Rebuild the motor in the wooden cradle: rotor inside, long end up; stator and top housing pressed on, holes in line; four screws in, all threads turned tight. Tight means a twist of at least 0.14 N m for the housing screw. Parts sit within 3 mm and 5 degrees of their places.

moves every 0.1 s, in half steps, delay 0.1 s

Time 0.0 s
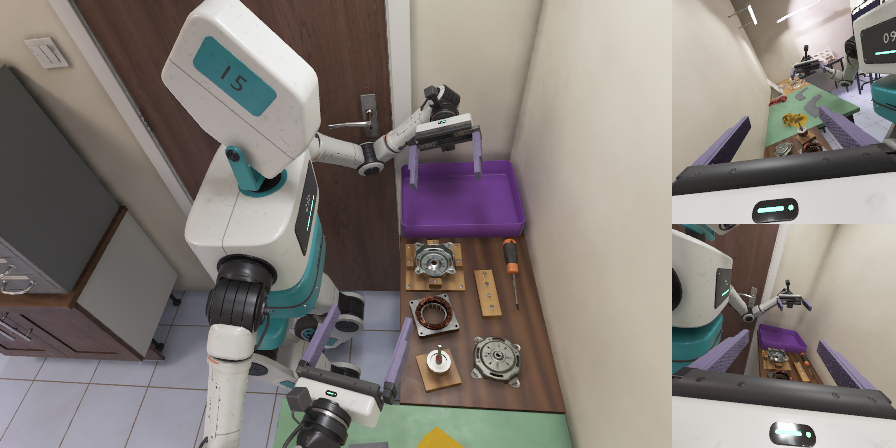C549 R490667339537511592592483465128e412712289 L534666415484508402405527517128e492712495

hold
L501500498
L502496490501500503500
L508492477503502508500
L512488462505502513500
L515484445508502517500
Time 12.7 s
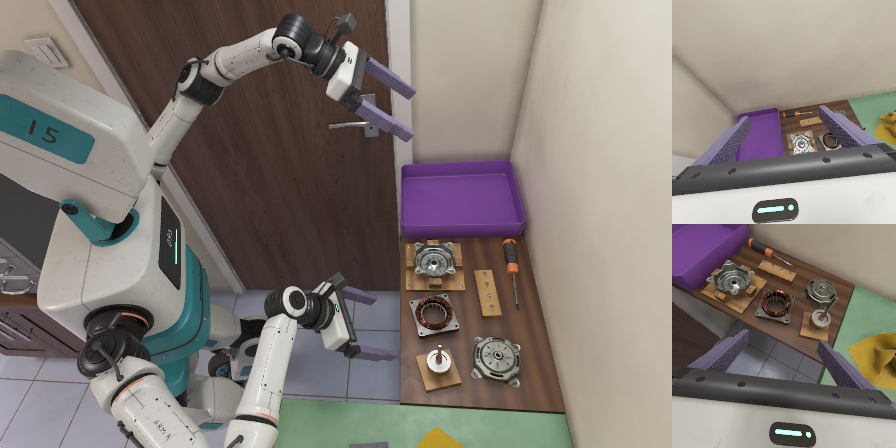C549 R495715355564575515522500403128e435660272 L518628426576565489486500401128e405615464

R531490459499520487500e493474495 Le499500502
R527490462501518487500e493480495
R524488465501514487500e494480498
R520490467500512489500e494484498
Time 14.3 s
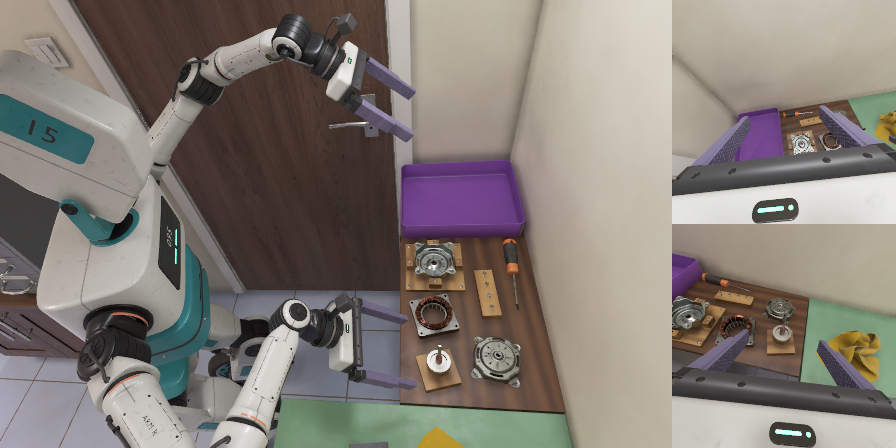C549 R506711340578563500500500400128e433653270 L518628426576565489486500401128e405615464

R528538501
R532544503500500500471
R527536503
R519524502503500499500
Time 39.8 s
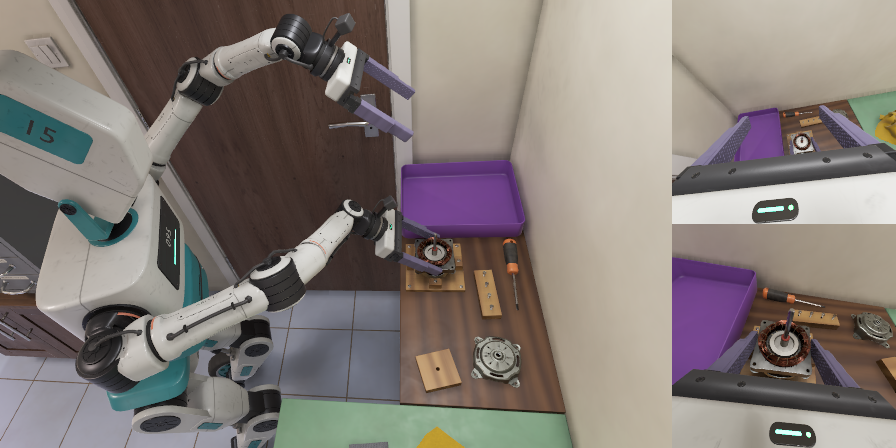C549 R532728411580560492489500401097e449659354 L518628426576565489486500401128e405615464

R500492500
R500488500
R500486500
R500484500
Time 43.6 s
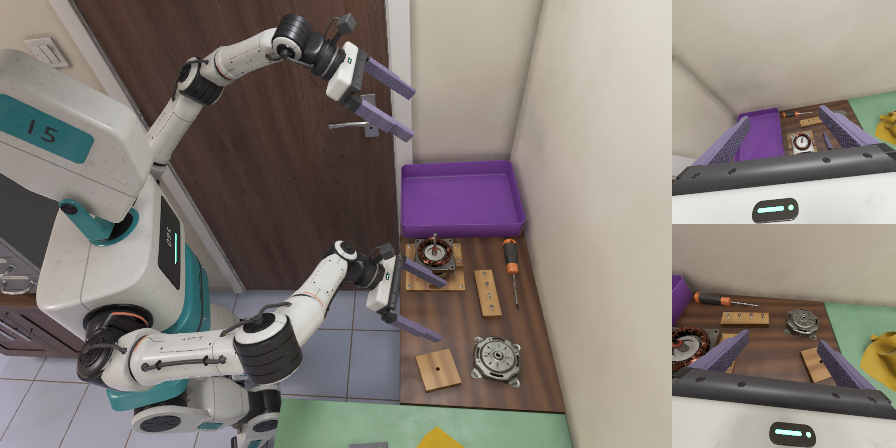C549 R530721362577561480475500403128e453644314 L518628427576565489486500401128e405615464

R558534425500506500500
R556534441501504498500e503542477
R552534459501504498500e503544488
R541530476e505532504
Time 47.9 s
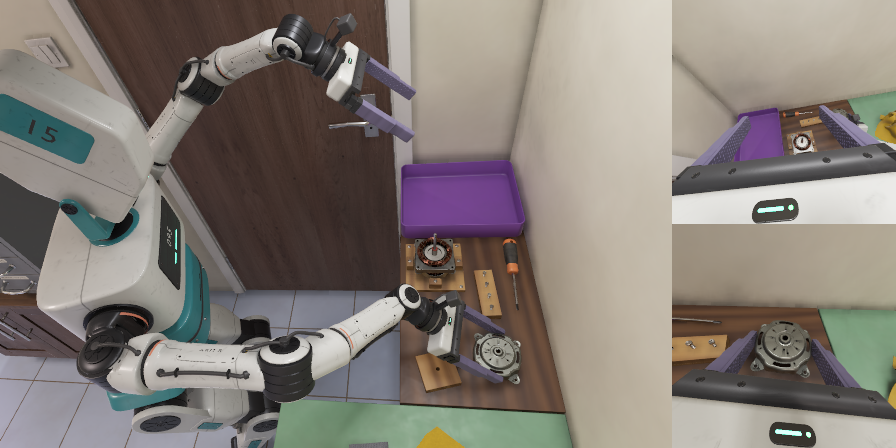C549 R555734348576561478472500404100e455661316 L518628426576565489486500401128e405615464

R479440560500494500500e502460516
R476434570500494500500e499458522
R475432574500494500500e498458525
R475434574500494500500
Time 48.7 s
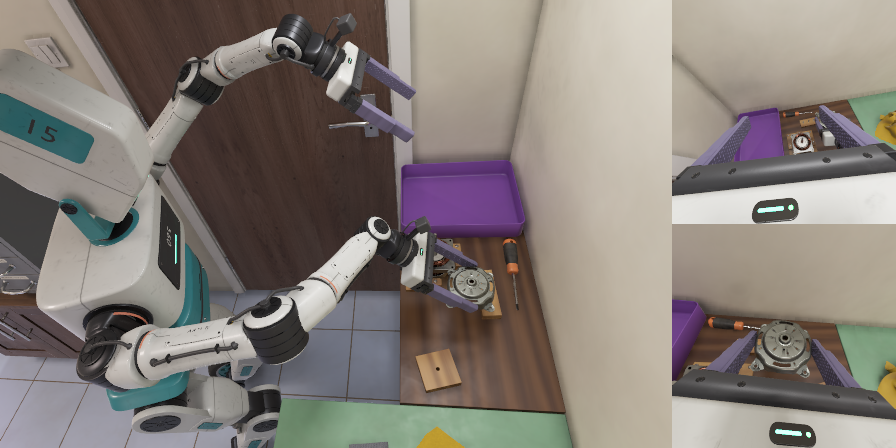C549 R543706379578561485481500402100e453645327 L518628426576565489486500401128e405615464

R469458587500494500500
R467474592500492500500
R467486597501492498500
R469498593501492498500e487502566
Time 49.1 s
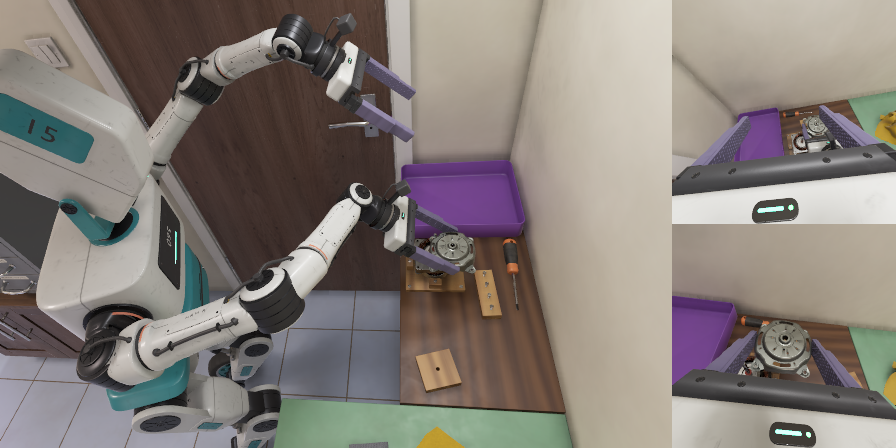C549 R536700399579561489486500401100e451643340 L518628426576565489486500401128e405615464

R473512578501494498500
R481522555500494500500
R490528528
R497526507
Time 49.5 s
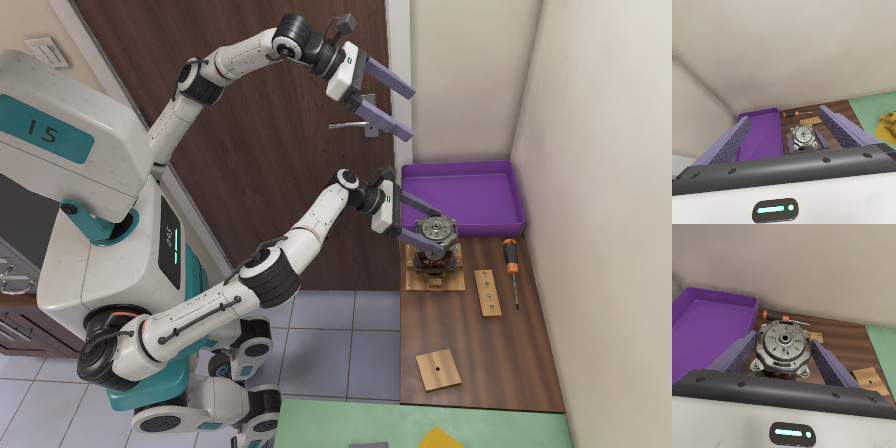C549 R531704411579561492490500400100e449646349 L518628427576565489486500401128e405615464

R500516500
R501506498
hold
R498500499
hold
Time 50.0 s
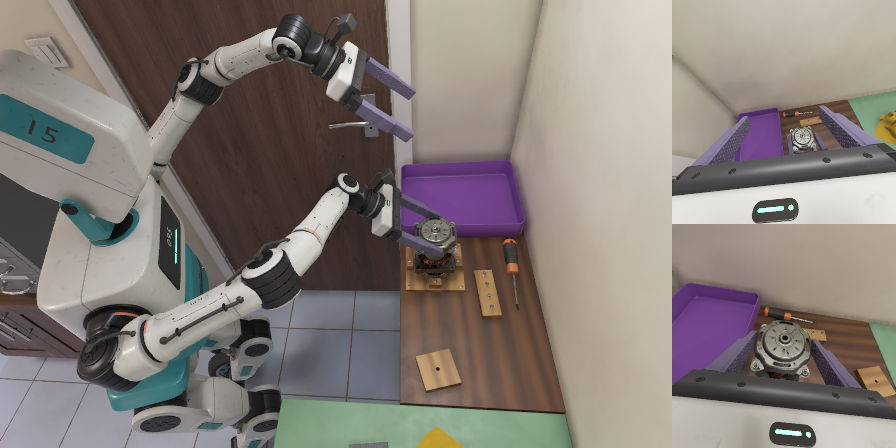C549 R531706411579561492490500400100e449647349 L518628426576565489486500401128e405615464

R500500500
hold
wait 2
R500500500
R502504501501502498500
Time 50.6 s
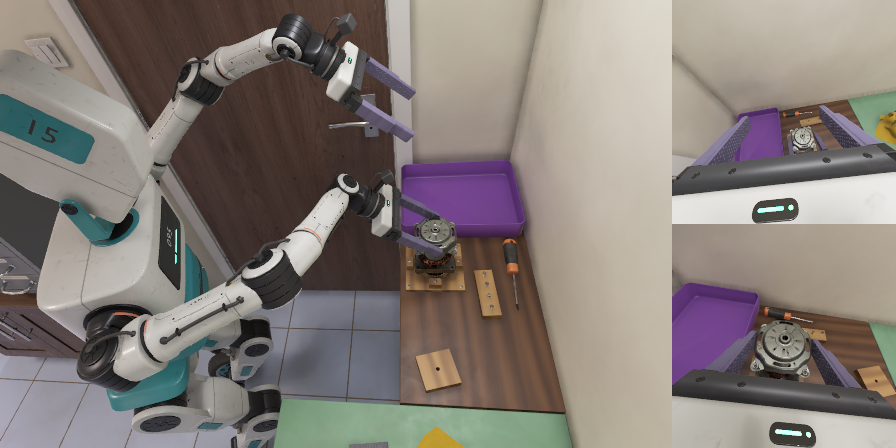C549 R531707411579561492490500400100e449647349 L518628427576565489486500401128e405615464

R502508501
R500510500
R500510500
R500512500
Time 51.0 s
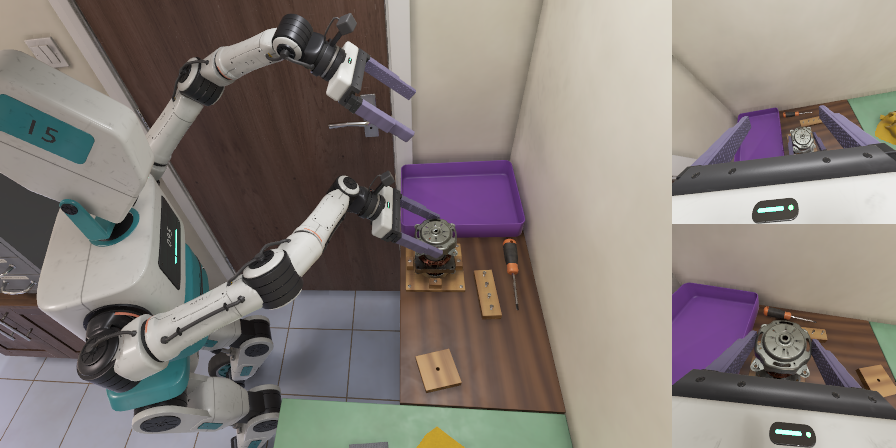C549 R531709411579560492489500401100e449649350 L518628427576565489486500401128e405615464

R500508500
hold
hold
R500518500
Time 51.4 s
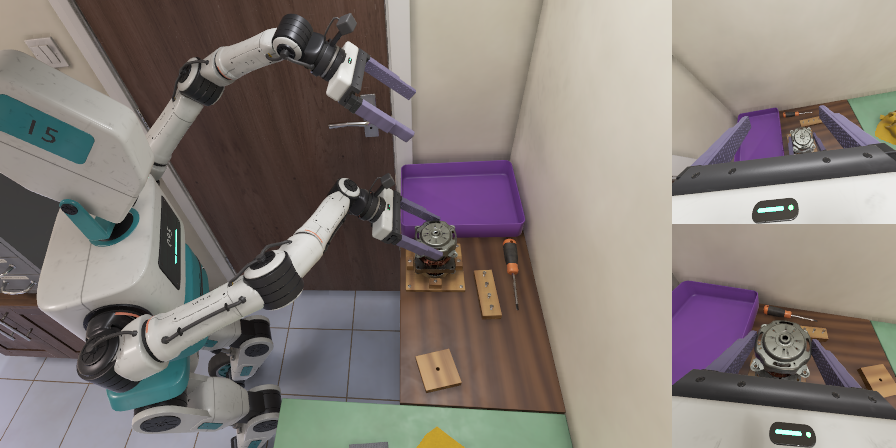C549 R531710411579560492490500401100e449649350 L518628426576565489486500401128e405615464

R500538500
R499546502
R500544500
R500534500
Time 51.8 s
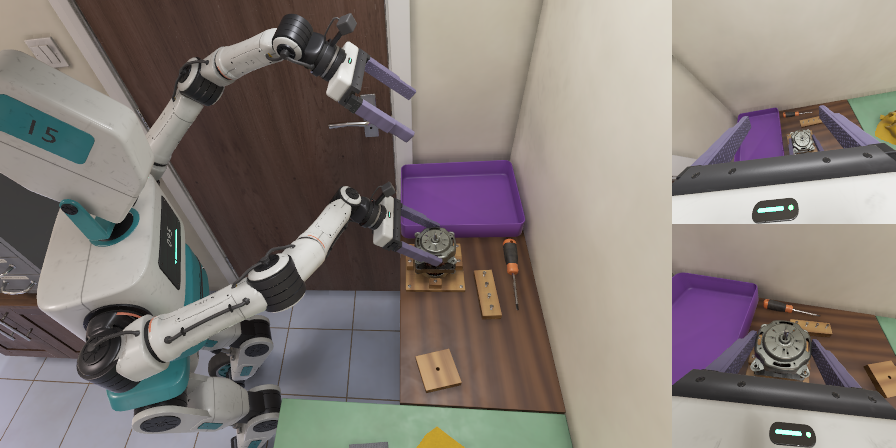C549 R532719411579560492489500401100e450655351 L518628427576565489486500401128e405615464

R500526500
R499520502
R497520501
R500524500
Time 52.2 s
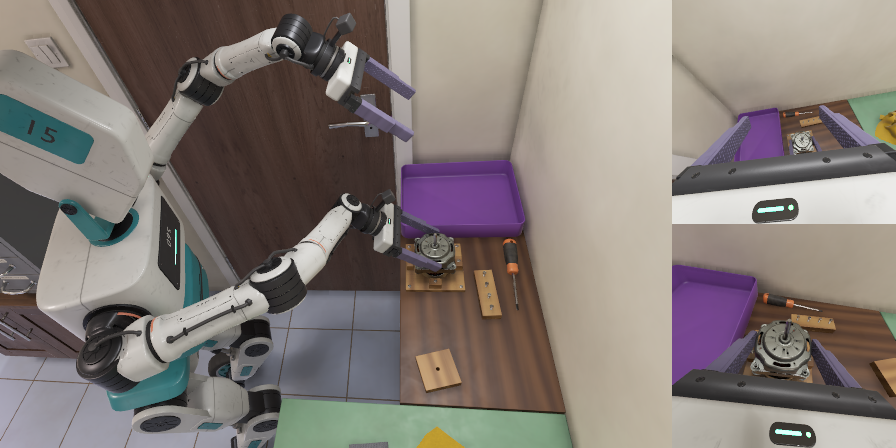C549 R531723411580560491489500401100e449657352 L518628426576564489486500401128e405615464

R500530500
R500532500
hold
R500524500
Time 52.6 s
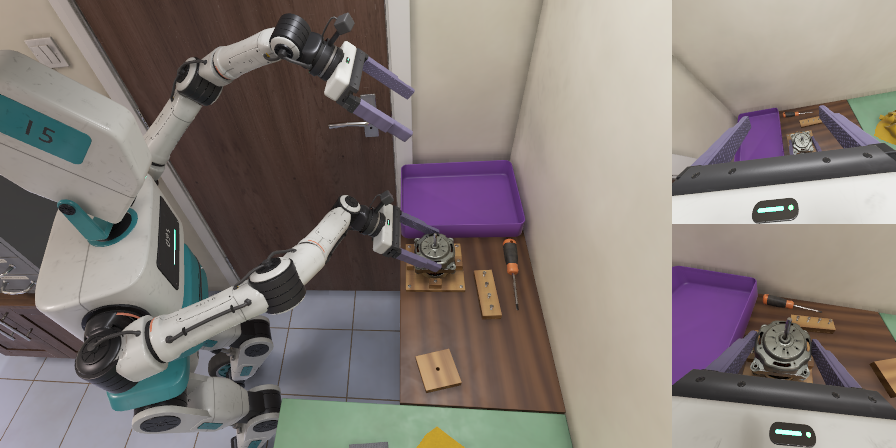C549 R531723411581558491489500401100e449658352 L517628426576564489486500401128e405615464

R500516500
R500508500
R500500500
R502496501
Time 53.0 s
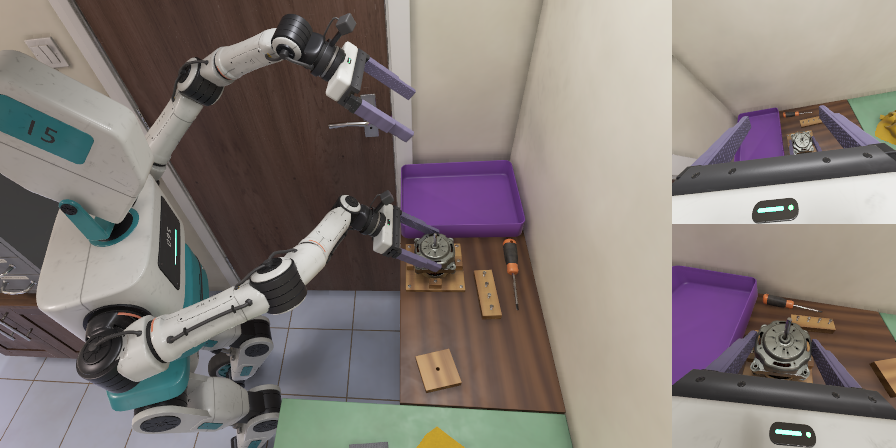C549 R531723411580559491489500401100e450657352 L518628427576565489486500401128e405615464

R502492501
R502490501
hold
R502488501
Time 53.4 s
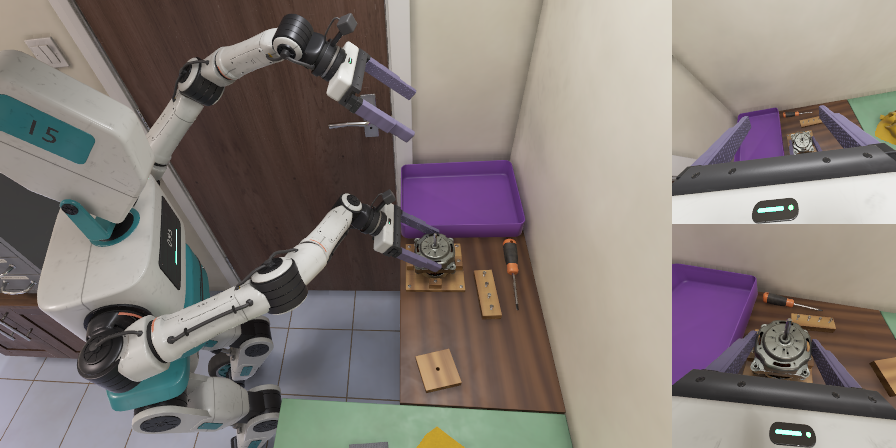C549 R531723411579561491489500401100e450657352 L518628427576565489486500401128e405615464

hold
hold
R498498499500500500500
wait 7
R500500500500500500528
hold
hold
hold
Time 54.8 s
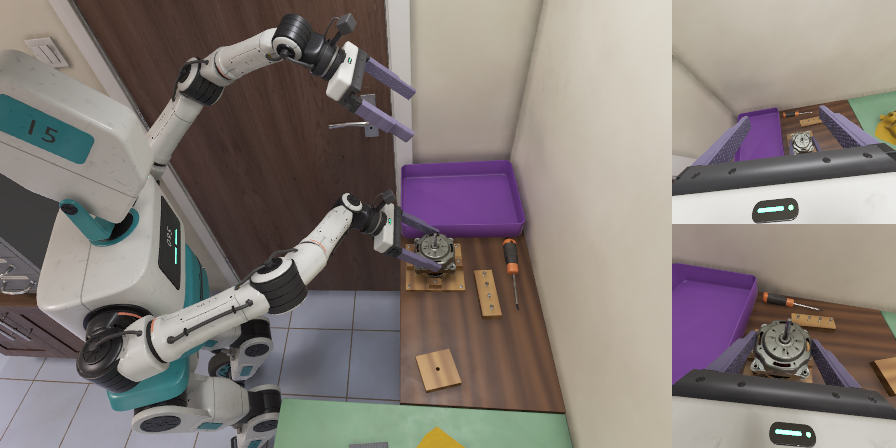C549 R531723411579561491489500401100e450657352 L518628426576565489486500401128e405615464

hold
hold
R496498500
R488482502501500498500
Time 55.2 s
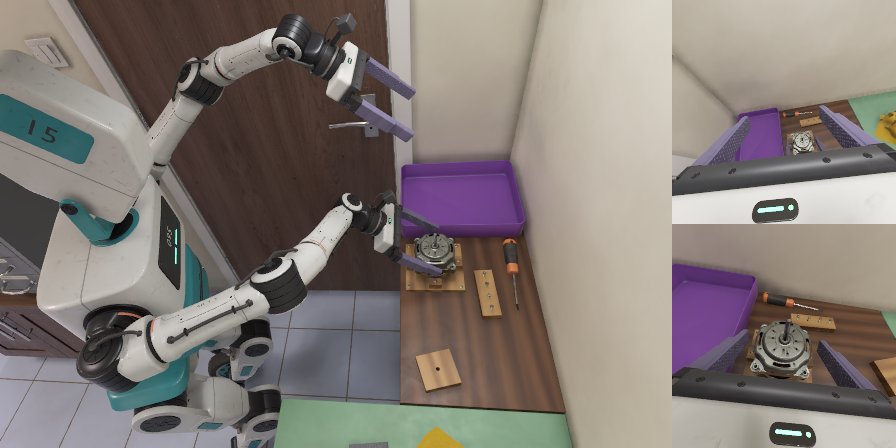C549 R531723411579561491489500401128e450657352 L518628426576565489486500401128e405615464

R479466504
R472456503
R472446503
R480432502
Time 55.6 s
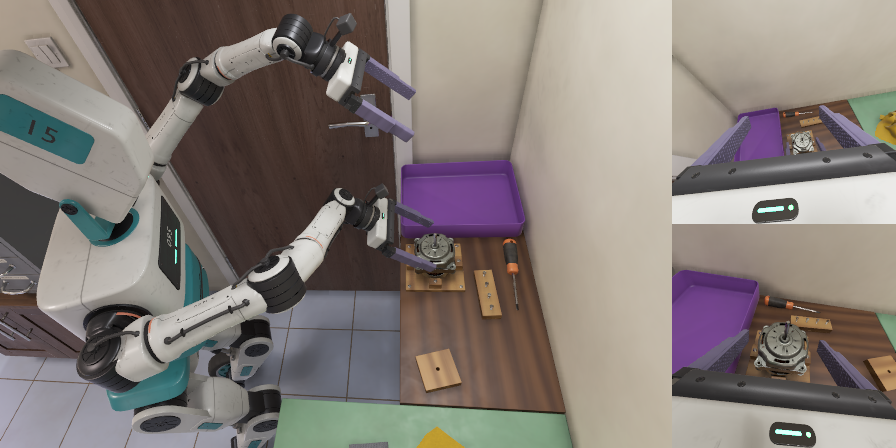C549 R526715412580560492489501401128e450650349 L518628427576565489486500401128e405615464

R487422501
R487426501
R487434501
R488452502
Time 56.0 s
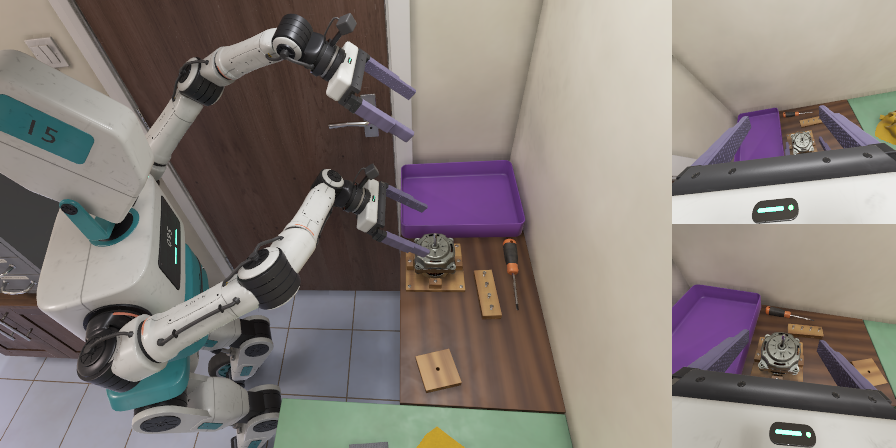C549 R523699412579560492489500401128e449641347 L518628426576565489486500401128e405615464

R493468501
R497484501
hold
hold
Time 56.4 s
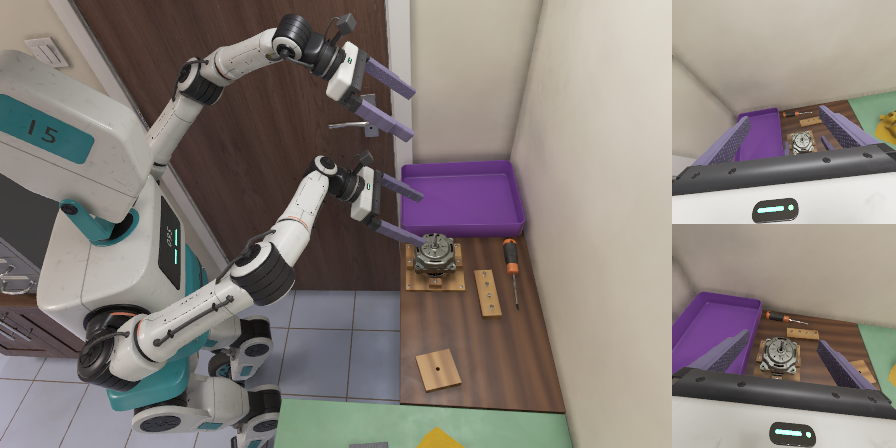C549 R521692412579560492489500401128e448639346 L518628427576565489486500401128e405615464

B501500499
B509500496
B522500490
B535500484
B547499478
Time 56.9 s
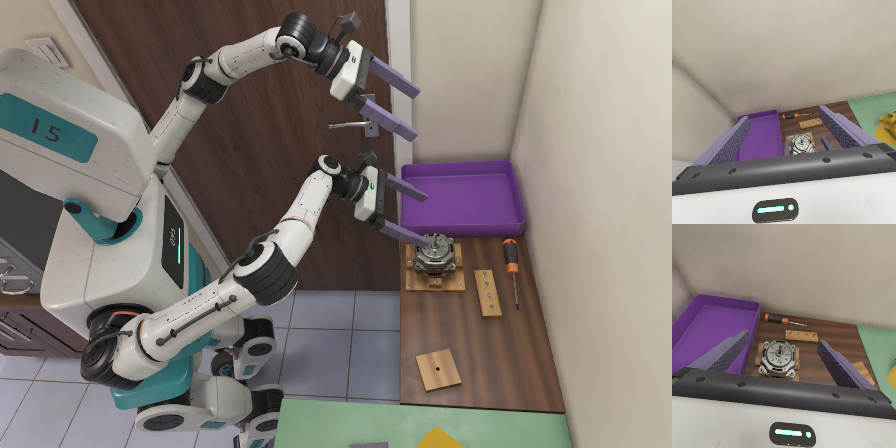C549 R528692410579560490487500401128e455639346 L524628424576564488484500401128e416615464

R503502499 L503502499 B555498475
B559498473
R501502498 B559499472
L500500500 B555499473
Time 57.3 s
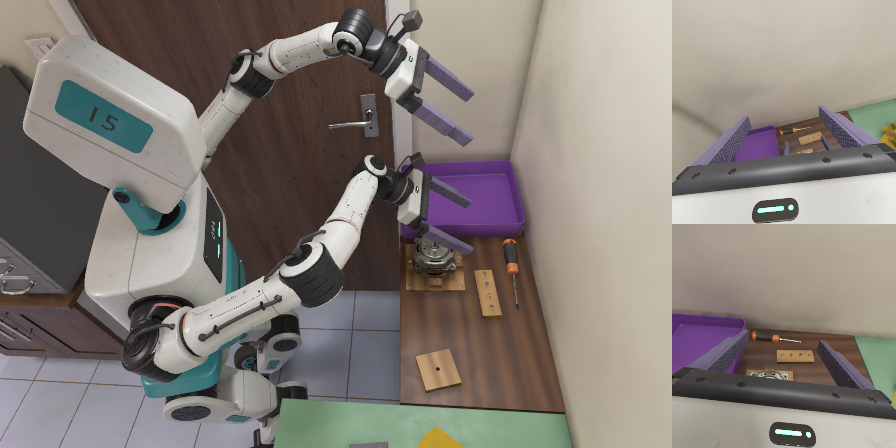C549 R554693401578560484480500402128e477639342 L552628416574565482476500403128e448615464

B548499477
B538499482
R499498502 B526500488
B511500495
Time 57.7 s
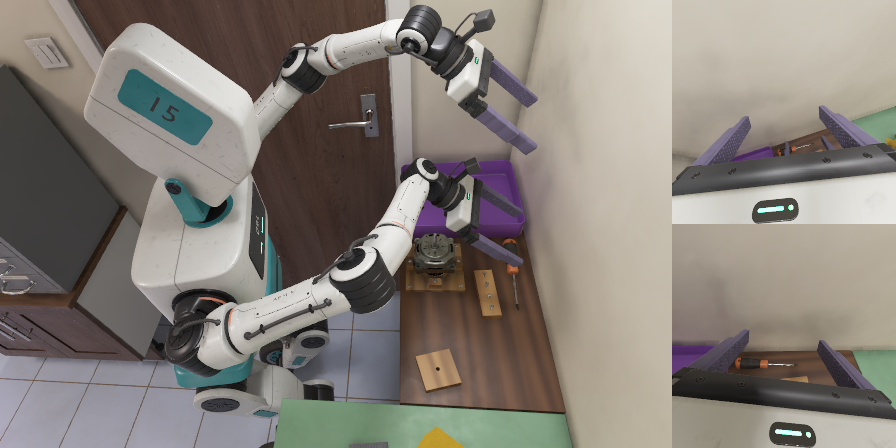C549 R575693392577560479473500404128e492639339 L574629406573565477470500405128e470615462

L495496502
hold
R498498499
hold
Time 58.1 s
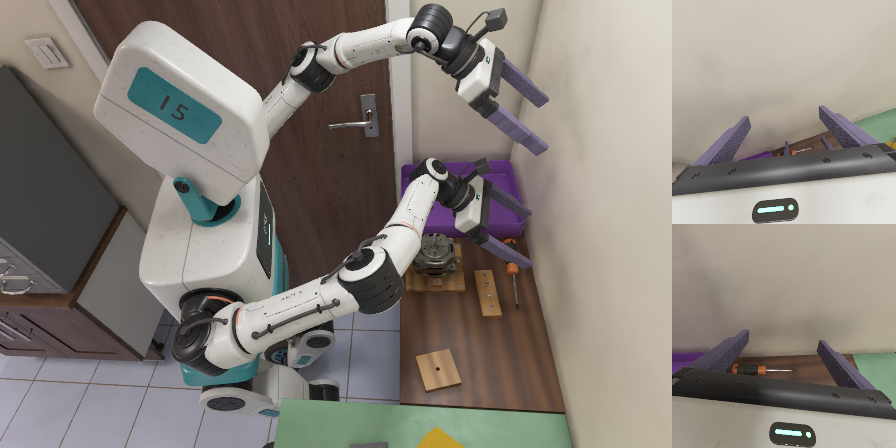C549 R575692392577560479473500404128e492639339 L574628406573564477469500405128e470615462

hold
hold
hold
hold
R495508496499494502460
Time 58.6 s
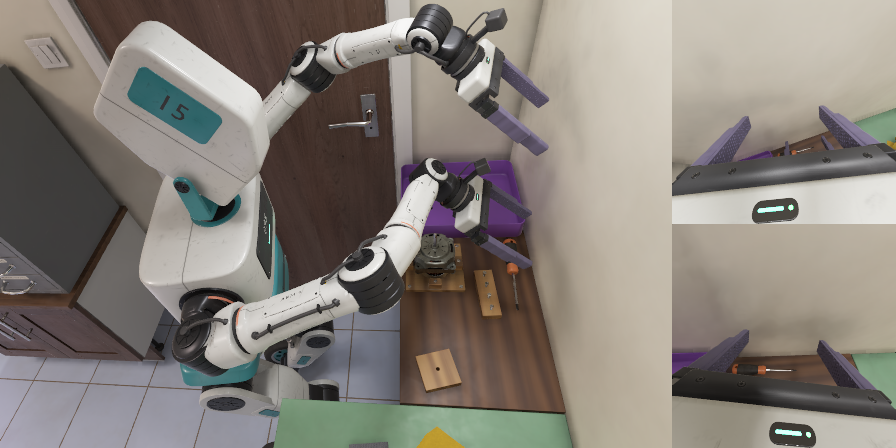C549 R576693391577560478473500404128e492639339 L575628406573565477469500405128e470615462

R491516492499486506460
R487526486498480510460
R484532482497474512500
R480536481498470514460
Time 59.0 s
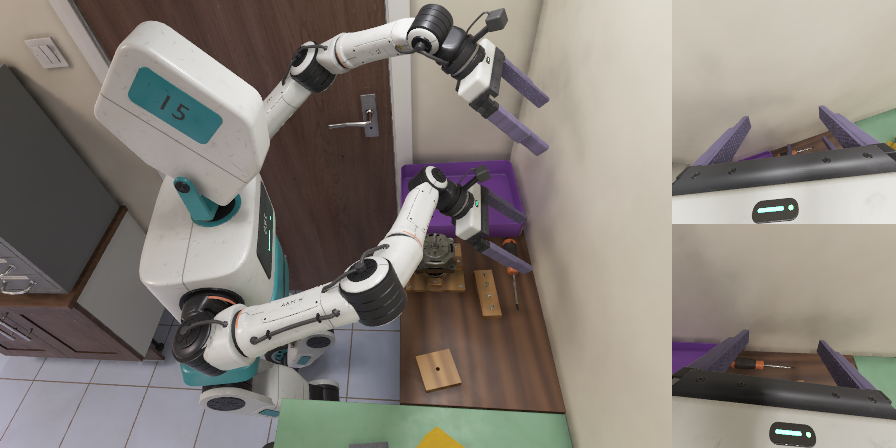C549 R573697389576564487484498401113e493639329 L575628406573565477469500405128e470615462

R478538480497470516460
R476538479497468516460
R476538479497468516460
R478538480498468514464
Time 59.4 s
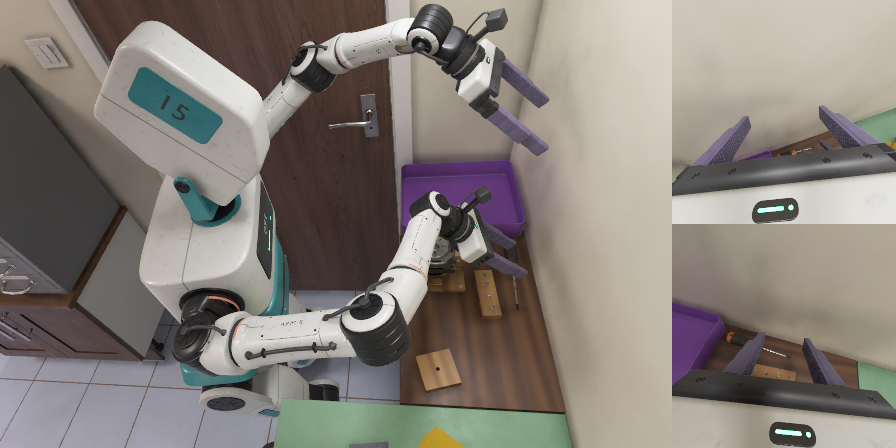C549 R569705384569572503509495401050e492641314 L575628406573565477469500405128e470615462

R477538482498468514500
R476536479497470516500
R475536478497470516500
R475538478498468514500
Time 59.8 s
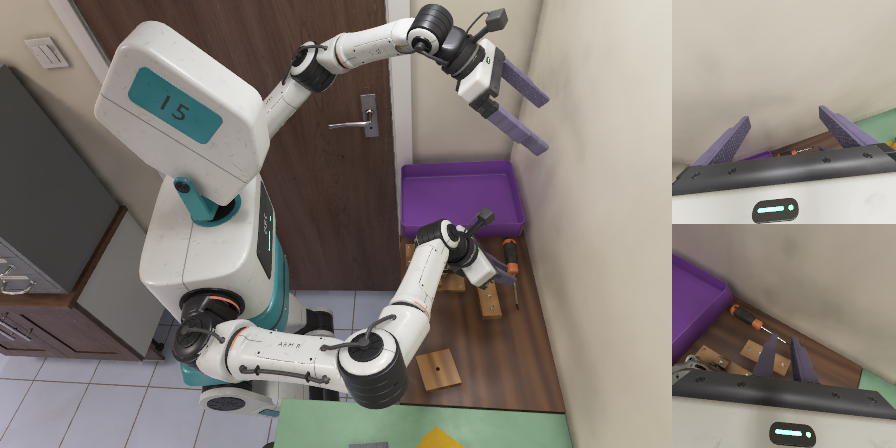C549 R564713380559579516533495406024e490644302 L575628406573565477469500405128e470615462

R475538478498468514500e487512464
R476534479498470514500
R480528481497474512500
R483524484498480510500
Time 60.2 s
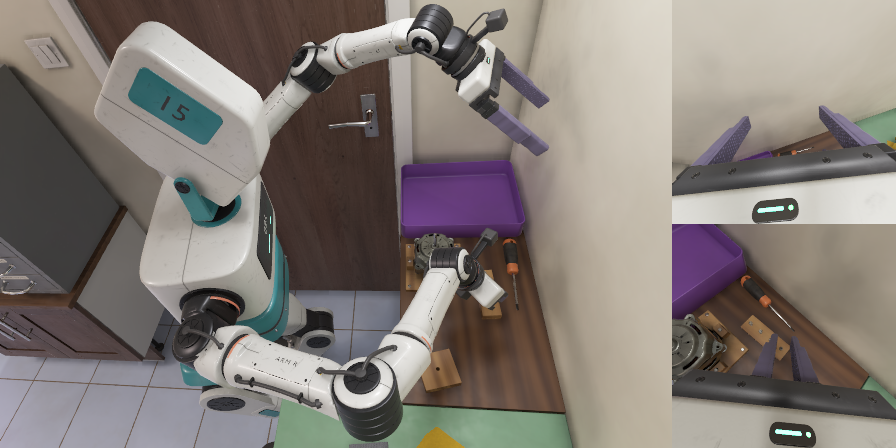C549 R558721375545585527554498416024e488648295 L575628406573565477469500405128e470615462

R489516491499486506500
R493508495
R497504497499498502500
hold
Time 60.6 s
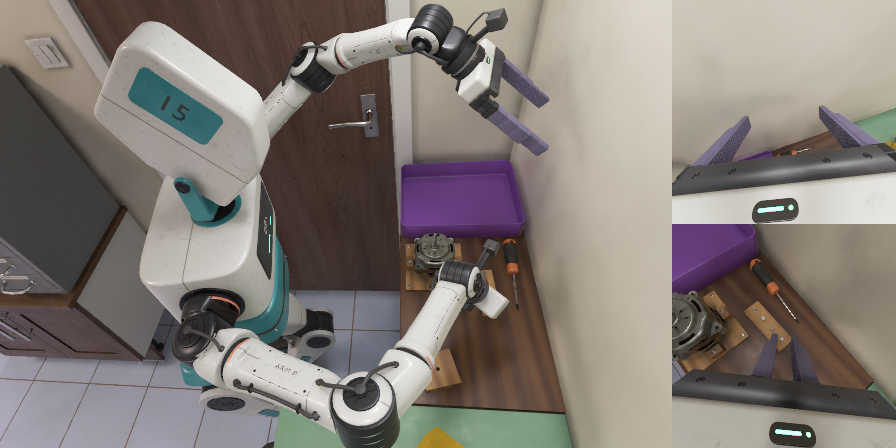C549 R556724373539587530561500421024e487649293 L575628406573565477469500405128e470615462

hold
hold
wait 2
R506514507
R510528513
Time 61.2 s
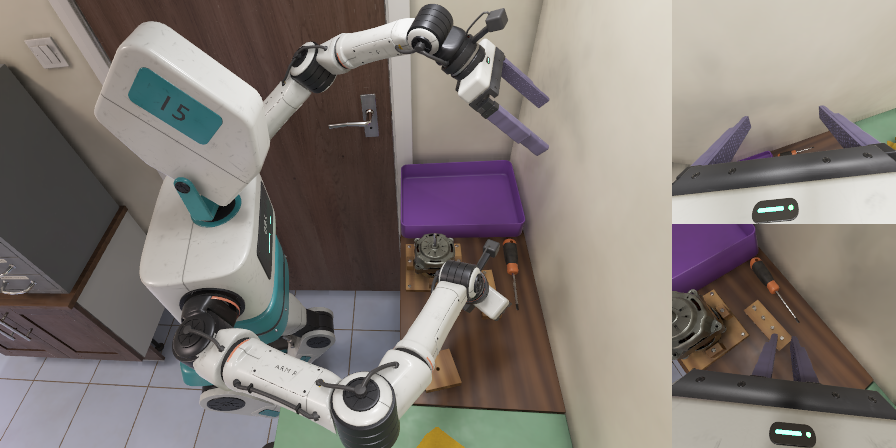C549 R556724373539587530561500421024e487650294 L575628406573565477469500405128e470615462

R512534514
R512532512
R511528511
R509524508
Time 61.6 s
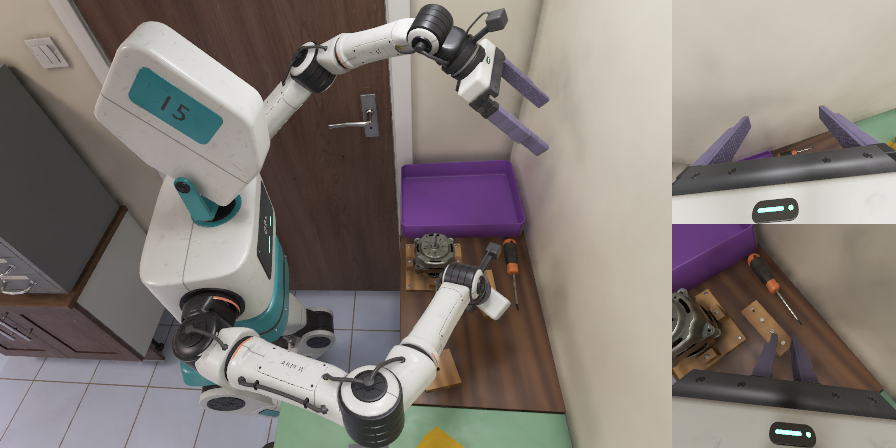C549 R559732376538587530561500421024e490654298 L575628406573565477469500405128e470615462

R505514504
hold
R500500500
R500498500500500500476
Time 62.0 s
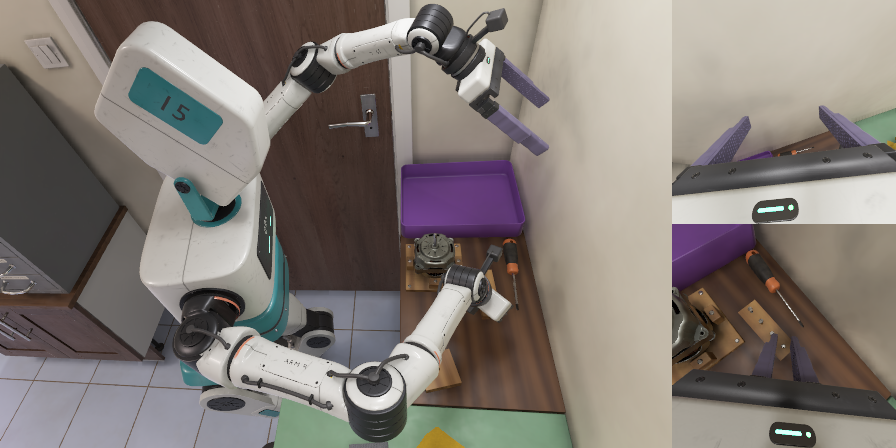C549 R560734377539587530561500421024e490655299 L575628406573565477469500405128e470615462

hold
R500500500
hold
hold
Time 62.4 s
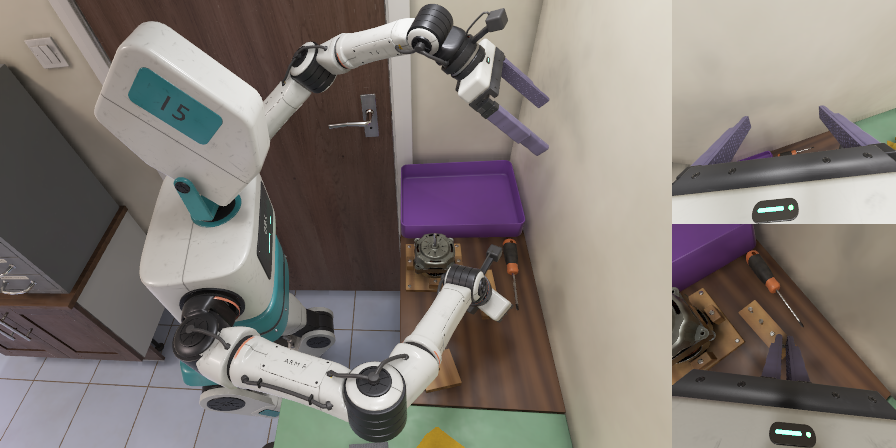C549 R560734377539587530561500421008e490655299 L575628406573565477469500405128e470615462

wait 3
R500486500
R500470500
R501462507
R503460519
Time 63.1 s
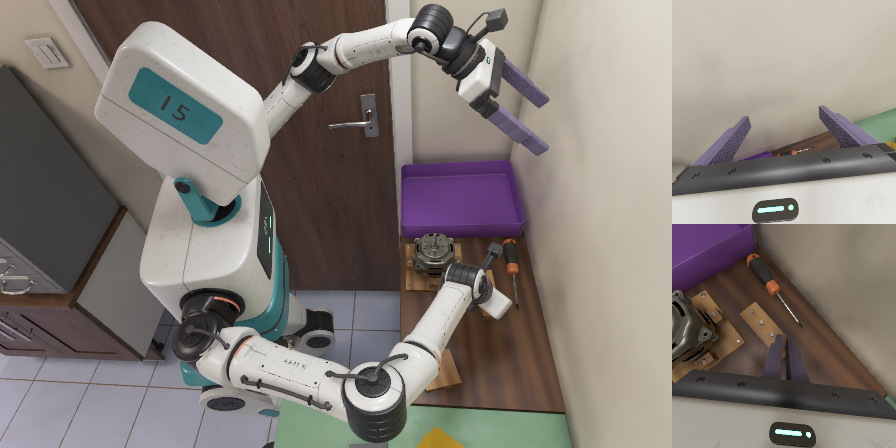C549 R560730377539587530561500421008e490653298 L575628406573565477469500405128e470615462

R504454541
R503450560
R496450575498498499500e516472559
R488454584e514470565
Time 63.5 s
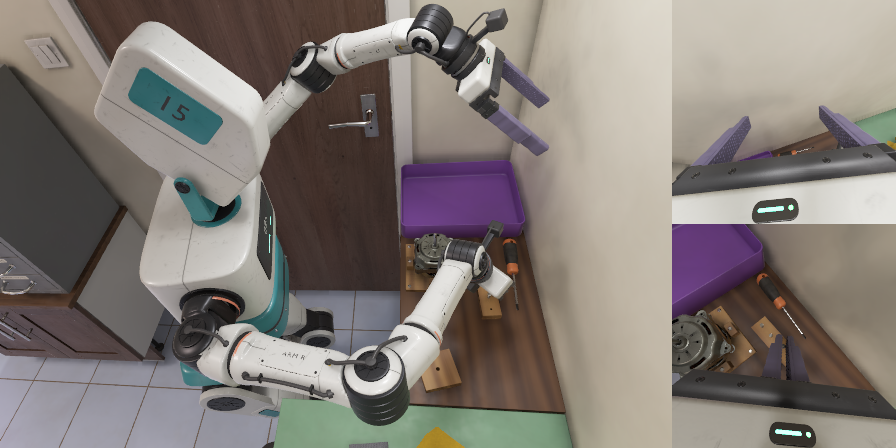C549 R560720387538587530562500421008e492648308 L575628406573565477470500405128e470615462

R476464587e510472563
R464478589
R456490588502498501500
R450500585
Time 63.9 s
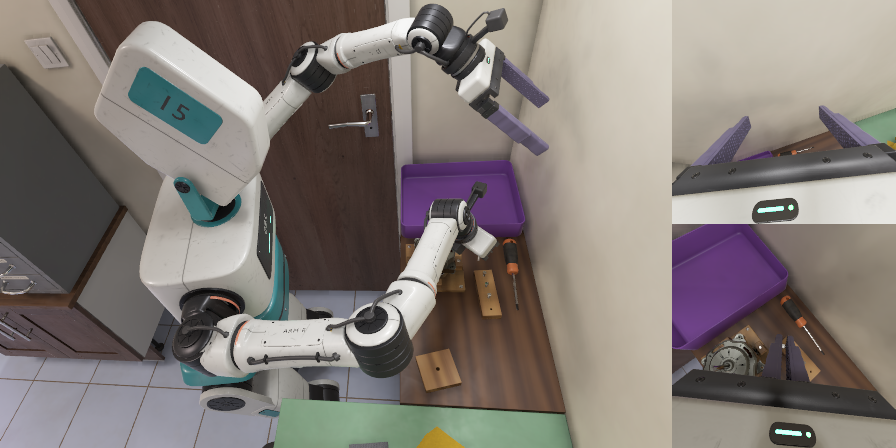C549 R553713406538587530562499422008e494643321 L575628406573565477470500405128e470615462

R454504572
R462508558501498498500
R476514535
R488518519
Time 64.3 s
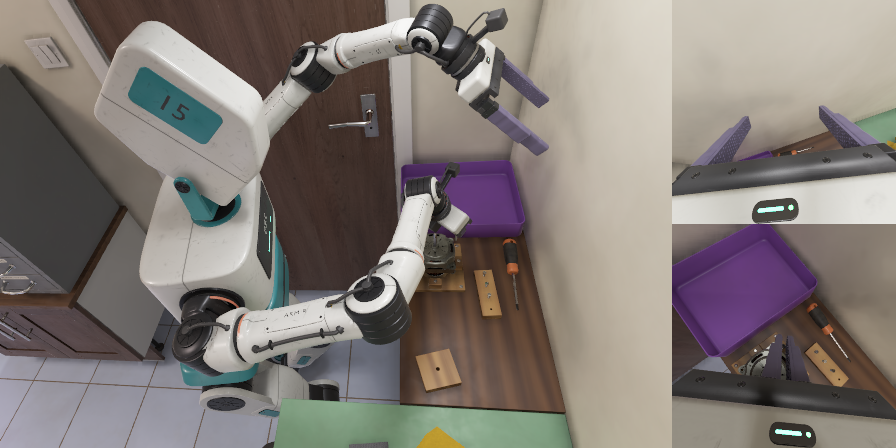C549 R544714421538587531563500423008e494643330 L575628406573565477470500405128e470615462

R495514507
R499508502
hold
hold
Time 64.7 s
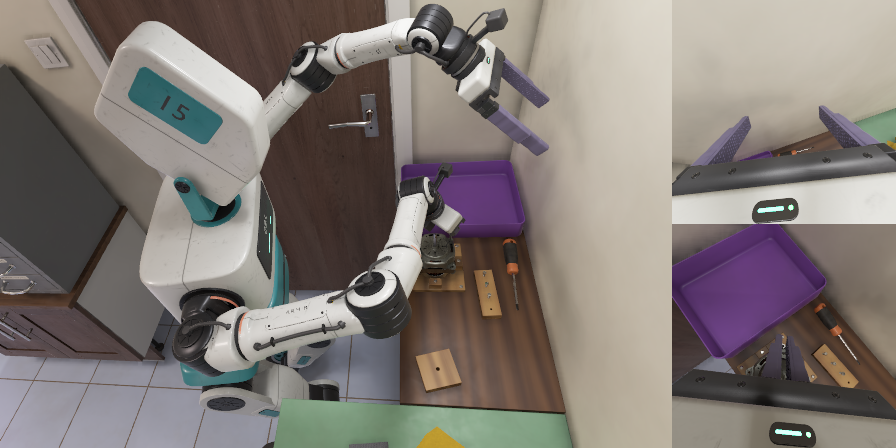C549 R543717422538587531563500423008e494644331 L575628406573565477469500405128e470615462

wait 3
R500502500499500502500
R499506502
R499510502
R500510500
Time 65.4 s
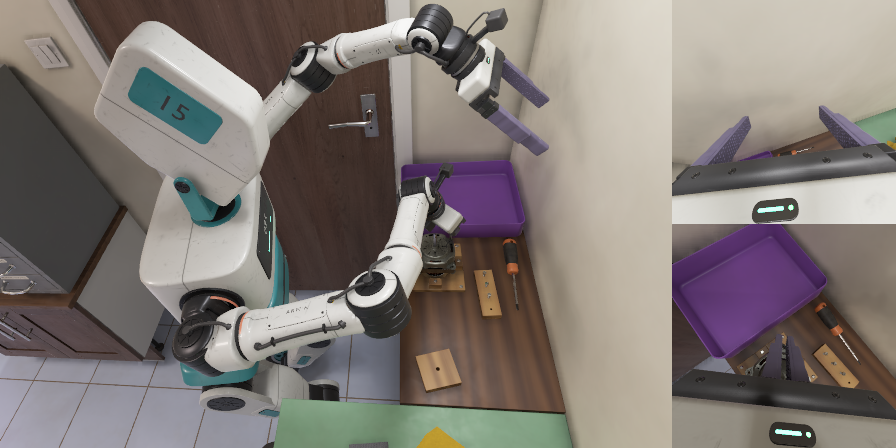C549 R543718423537588531563500423008e494644332 L575628406573565477469500405128e470615462

R500508500
R500508500
R500510500
R500510500
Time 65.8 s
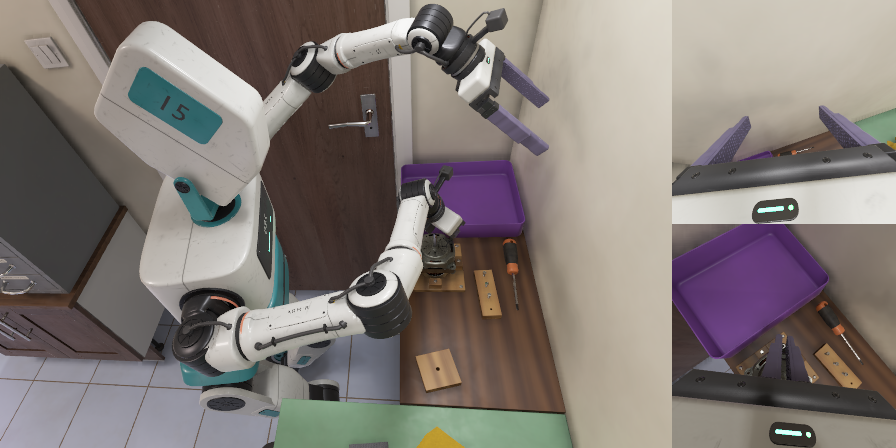C549 R543720422537588531563500423008e495645332 L575628406573565477469500405128e470615462

R500508500
R500508500
R500510500
R500510500
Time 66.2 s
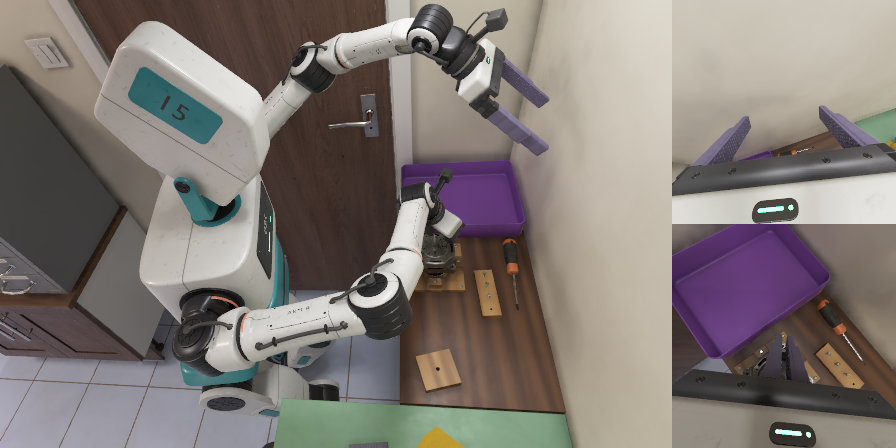C549 R543722422537587531563500423008e495646332 L575628406573565477469500405128e470615462

R500508500
hold
hold
hold
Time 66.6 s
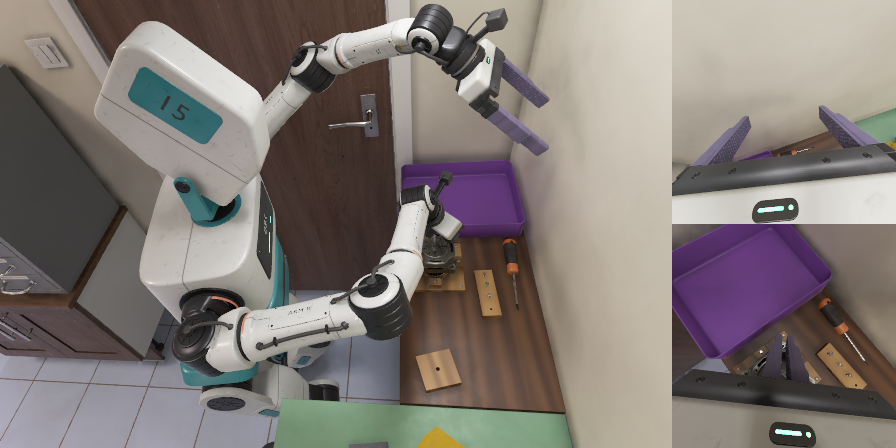C549 R543723422537587531563500423008e495647332 L575628406573565477469500405128e470615462

R500498500500502500510
R500498500500502500508
R500500500
hold
hold
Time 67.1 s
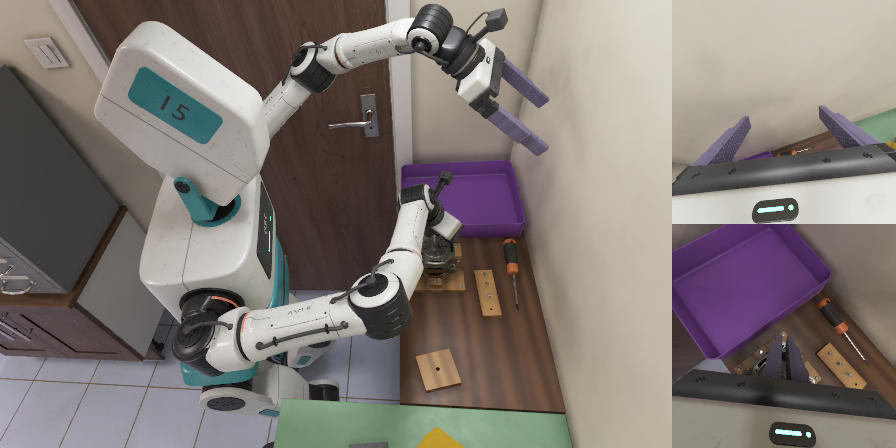C549 R543723422538587530563500422016e495647332 L575628406573565477469500405128e470615462

hold
R500490500
R501470498
R508460482500502500508
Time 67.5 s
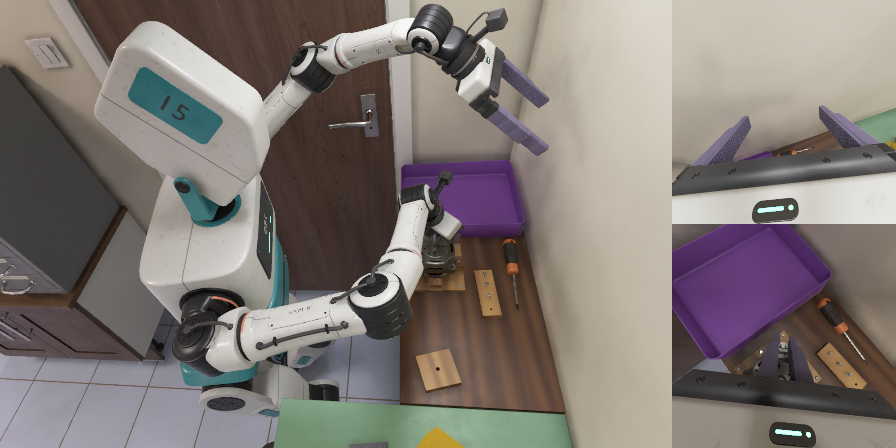C549 R543721422538587530563500422016e495645332 L575628406573565477469500405128e470615462

R521468455500506500500
R535480428500512500500e494482452
R542488411500514500500
R537498403500516500500
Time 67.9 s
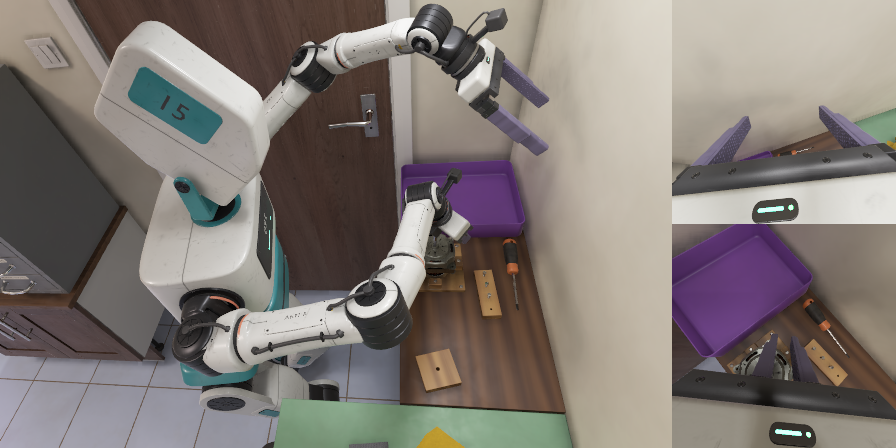C549 R549715411540587528558500418024e494642322 L575628406573565477469500405128e470615462

R526516398499516502500
R513532403499516502500
R499544415500514500500
R492542433498510499500
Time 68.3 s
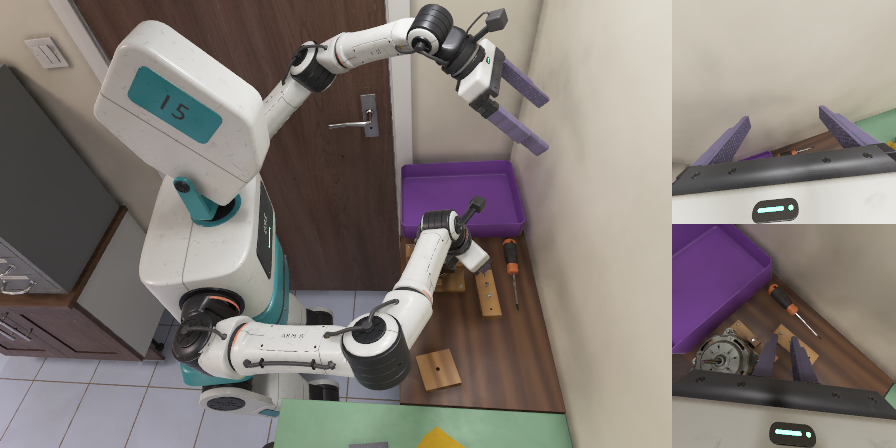C549 R554719390542588523547500412024e492644307 L575628406573565477469500405128e470615462

R491532455498506499500
R493522475500504500500
R496510489
R499502497
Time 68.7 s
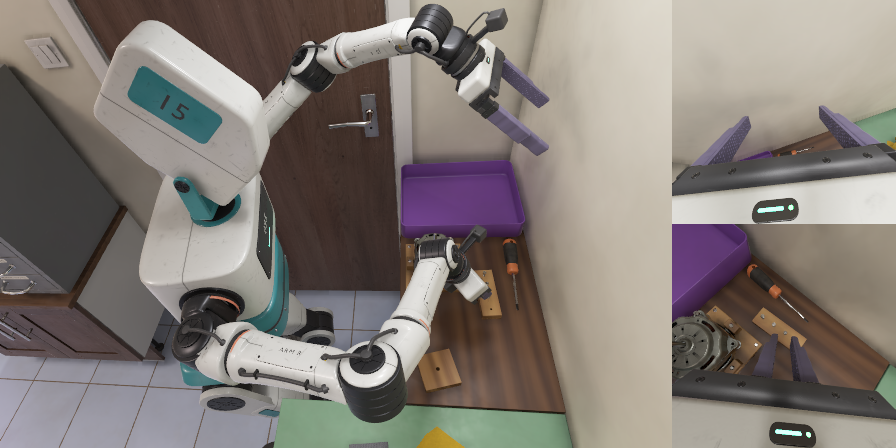C549 R552726381544587521544500410024e490646302 L575628406573565477469500405128e470615462

hold
hold
R500500500
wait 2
R507514503e504502511
R515528506
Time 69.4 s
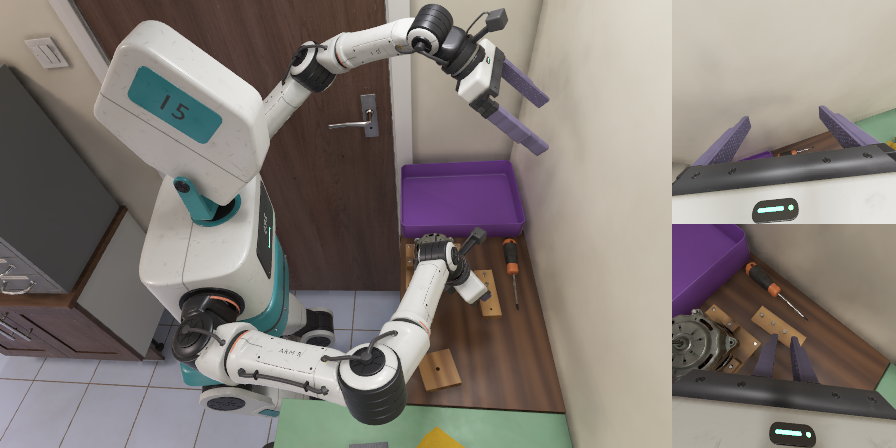C549 R553727381544587521544500410024e491646303 L575628406573565477469500405128e470615462

R517536507
R517532507
R515528506
R513524506
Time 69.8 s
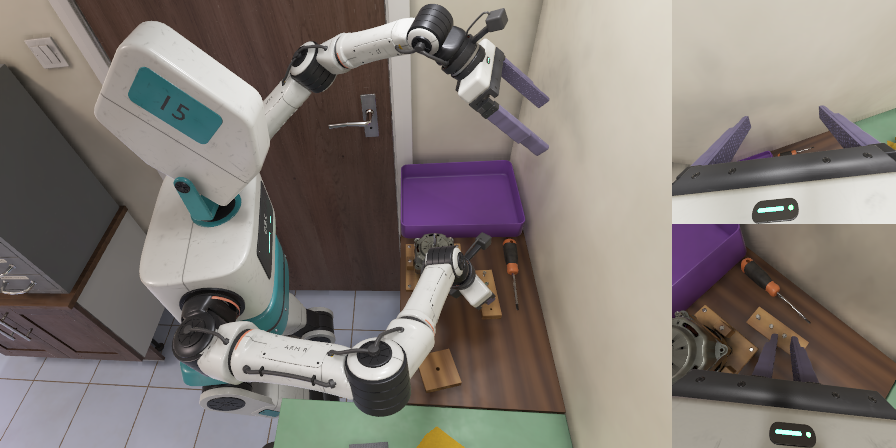C549 R557734383544587521544500410024e492650306 L575628406573565477469500405128e470615462

R507514503
R502504501
hold
R500500500500500500476
